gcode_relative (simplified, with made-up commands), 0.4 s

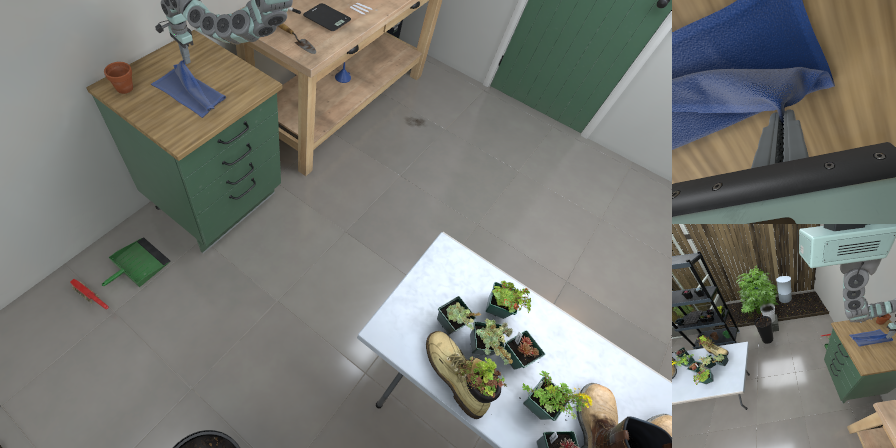R 640 45 985, 0 0 -100, 99 -15 0, 4. Base. Camera -885 1018 2268, 30 -47 -83, -78 -63 7

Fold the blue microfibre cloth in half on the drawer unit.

G91 G1 X17.6 Y60.8 Z-1.2 A0.0 B0.1 C-23.2 S0.0
